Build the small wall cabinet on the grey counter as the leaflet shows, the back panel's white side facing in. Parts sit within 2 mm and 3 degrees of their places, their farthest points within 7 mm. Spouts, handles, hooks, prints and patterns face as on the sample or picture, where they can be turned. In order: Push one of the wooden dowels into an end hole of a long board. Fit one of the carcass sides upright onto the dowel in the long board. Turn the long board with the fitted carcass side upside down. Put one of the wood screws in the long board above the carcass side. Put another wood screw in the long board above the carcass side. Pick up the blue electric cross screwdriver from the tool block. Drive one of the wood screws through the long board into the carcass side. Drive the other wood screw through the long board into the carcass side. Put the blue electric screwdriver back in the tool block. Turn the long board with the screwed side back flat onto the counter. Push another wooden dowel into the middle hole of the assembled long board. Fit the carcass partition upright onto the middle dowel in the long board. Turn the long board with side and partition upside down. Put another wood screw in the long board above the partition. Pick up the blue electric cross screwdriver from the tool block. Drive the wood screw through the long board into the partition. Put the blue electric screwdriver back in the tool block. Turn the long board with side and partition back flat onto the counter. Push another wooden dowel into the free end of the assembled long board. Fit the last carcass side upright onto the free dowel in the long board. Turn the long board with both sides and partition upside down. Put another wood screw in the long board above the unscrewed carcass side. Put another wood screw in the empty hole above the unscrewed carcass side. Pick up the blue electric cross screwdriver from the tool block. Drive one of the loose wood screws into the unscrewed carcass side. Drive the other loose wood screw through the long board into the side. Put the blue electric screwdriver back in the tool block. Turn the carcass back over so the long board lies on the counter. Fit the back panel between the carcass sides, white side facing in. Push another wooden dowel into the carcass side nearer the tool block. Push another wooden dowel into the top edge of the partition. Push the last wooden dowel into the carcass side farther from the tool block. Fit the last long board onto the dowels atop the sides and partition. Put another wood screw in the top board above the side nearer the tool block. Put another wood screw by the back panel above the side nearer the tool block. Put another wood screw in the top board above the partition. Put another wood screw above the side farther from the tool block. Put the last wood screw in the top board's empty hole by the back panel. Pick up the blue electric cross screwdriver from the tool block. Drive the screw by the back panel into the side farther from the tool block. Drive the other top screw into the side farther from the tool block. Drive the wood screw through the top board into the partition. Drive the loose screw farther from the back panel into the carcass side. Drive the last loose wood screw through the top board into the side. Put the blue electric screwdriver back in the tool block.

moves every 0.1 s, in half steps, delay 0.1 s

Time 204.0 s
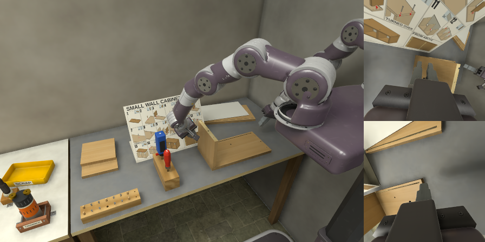C535 R611692522458589516590538520000e648582476 L510679479533578553578446531020e523577424

R560388485497498495500 L458404424473504517500
R570388484495498487500 L453408421471504518500
R575392485491498480500 L447424414471504518500
R576396483489498474500 L441448406471504518500
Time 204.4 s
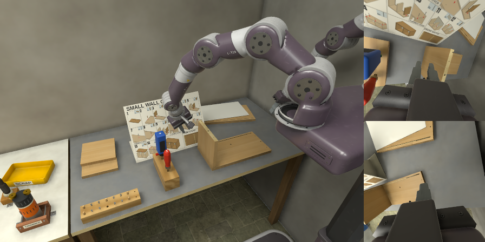C535 R623668518463592515592534520000e654557475 L501659463523590538585462538020e522551419

R580400476489498472500 L435468397469504518500
R586406466488498470500 L428486388470504520500
R588416457486498470500 L425496383471504518500
R585430452487498472500 L427498380473504517500
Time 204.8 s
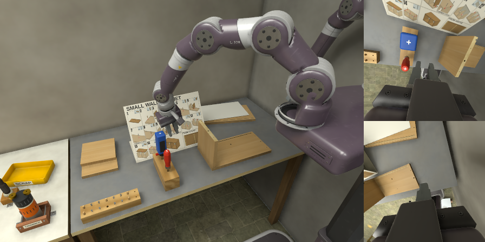C535 R640647513481598508597517519000e658530476 L486652442511598518590482541020e519541412

R571448455490500476500 L427502384477504514500
R552464468494500483500 L431508391482502511500
R531480482495500489500e505480497 L442528407489500507500
R515492492e499492502 L457554428493500504500
